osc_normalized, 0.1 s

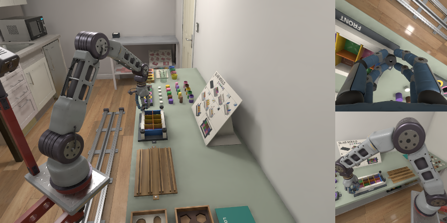R 888 47 66, 0 1 -100, 36 93 0, 11, tips 18 -14 147, 18 14 146, -18 14 147, -18 -14 147. Base. Camera -8 -715 708, 73 47 -50, 54 -84 -1

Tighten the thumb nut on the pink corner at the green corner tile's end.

[-0.001, 0.002, 0.000, -0.001, 0.001, 0.332, 0.82, 0.000, 0.000, 0.000, 0.000, 0.000, 0.000, 0.000, 0.000, 0.000, 0.000, 0.000, 0.000, 0.000, 0.000, 0.000]
